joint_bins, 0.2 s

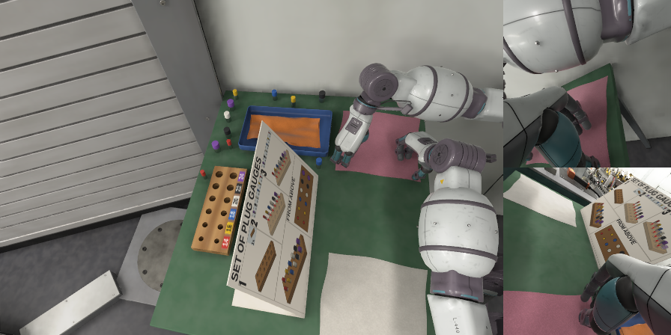R joints 24 24 -10 103 51 -85 -46, 606 -208 33, 3 -7 -100, 44 90 -5, 11, tips 21 44 153, 30 79 157, 5 73 154. L joints 49 18 -79 114 23 -67 26, 424 -221 33, 7 -1 -100, -49 87 -4, 50, tips 20 -19 154, 30 -90 154, 6 -90 154. Torso joints 555. Base. Camera 596 404 945, 27 -47 -84, -94 -30 -14

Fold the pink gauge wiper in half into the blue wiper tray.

128 128 128 128 128 128 128 18 128 128 128 128 125 127 128 128 128 128 128 128 128 128 128 128 96 129 127 127 128 128 128 128 128 128 128 128 128 128
